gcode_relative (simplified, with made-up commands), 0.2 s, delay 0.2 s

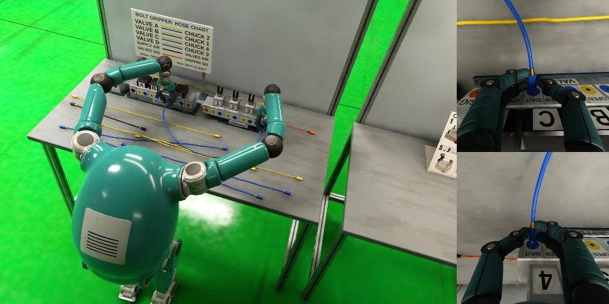R 606 -408 65, 6 1 -100, -7 100 1, 6, tips 0 -12 145, 12 10 146, -12 11 147. L 614 109 65, 3 0 -100, 10 100 0, 7, tips 0 12 144, 12 -13 146, -12 -12 146. Base. Camera -753 -521 1293, 67 14 -73, 28 -95 8

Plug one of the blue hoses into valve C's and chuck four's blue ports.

T1 G91 G1 X5.7 Y0.2 Z-0.2 A-0.1 B-0.5 C0.1 S0.0
T2 G91 G1 X5.1 Y0.5 Z-0.3 A0.0 B-0.6 C0.0 S0.0
T2 M100 (thumb) 0.0 -3.4 -1.9
T2 M100 (index) 0.0 3.2 -1.4
T2 M100 (middle) 0.0 2.0 0.0
